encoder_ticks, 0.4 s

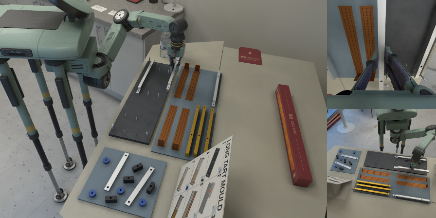R joints -74 115 68 108 59 100 63, 629 89 104, 1 0 -100, -97 26 -1, 13. Torso joints 605. Base. Camera 509 -1084 933, 5 72 -69, 100 -1 5
1205,3361,2823,3276,2723,3190,2769,13,605,0,0,2048

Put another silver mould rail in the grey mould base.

1049,3303,2711,3449,2674,3219,2728,0,606,0,0,2048
